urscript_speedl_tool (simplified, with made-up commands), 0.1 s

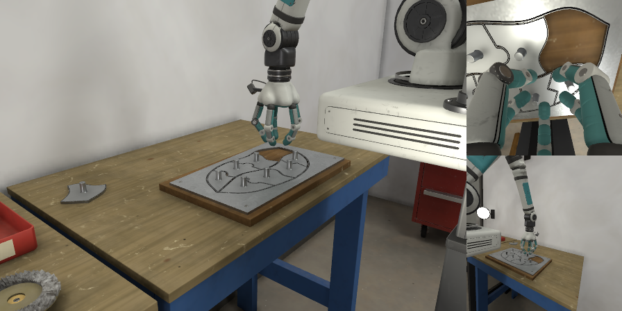R 113 290 985, 0 100 0, 98 0 -21, 43, tips 0 -29 146, 30 -10 146, 18 25 147, -17 23 146, -27 -9 146. Base. Camera 380, 0 32 95, 100 1 0

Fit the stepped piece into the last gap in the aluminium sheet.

speedl(in_tool([-0.123, -0.237, 0.001, -0.03, 0.01, -0.26]), a=5)
rq_move(175)
set_thumb([0.000, 0.000, 0.000])
set_index([-0.018, 0.007, -0.002])
set_middle([-0.011, -0.010, -0.002])
set_ring([0.000, 0.000, 0.000])
set_little([0.000, 0.000, 0.000])
set_base([0.000, 0.000, 0.00])
